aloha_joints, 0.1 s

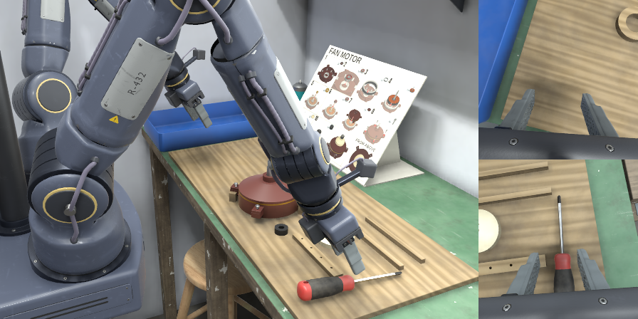R joints 14 25 -4 120 103 -10 57, 468 -315 76, 45 -3 -89, -8 -100 0, 48. L joints 15 13 5 128 110 -19 57, 435 290 135, 47 7 -88, 15 -99 0, 59. Torso joints 513. Base. Camera 9 -875 568, 38 83 -41, 91 -42 0
[0.254, 0.223, 0.093, 2.227, 1.918, -0.326, 1.003, 0.54, 0.242, 0.445, -0.071, 2.096, 1.789, -0.167, 1.000, 0.43, 0.513, 0.000, 0.000, 0.000]

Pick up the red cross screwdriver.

[0.253, 0.222, 0.093, 2.227, 1.917, -0.326, 1.004, 0.54, 0.200, 0.462, -0.127, 2.097, 1.705, -0.140, 1.095, 0.43, 0.513, 0.000, 0.000, 0.000]
